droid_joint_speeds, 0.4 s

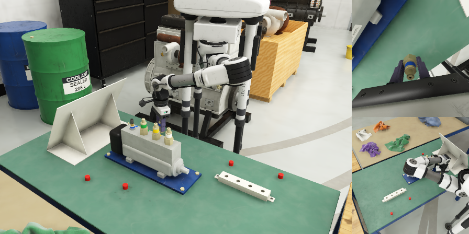R joints -32 105 104 142 91 70 -62, 478 -178 83, 0 -1 -100, -73 -68 1, 32. Torso joints 666. Base. Camera 1612 250 809, -83 -26 -48, -30 95 1

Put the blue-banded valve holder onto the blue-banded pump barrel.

[-0.05, 0.12, -0.53, -0.34, -0.56, 0.31, -1.41, 1.00, 0.001, 0.000, 0.000, 0.000]
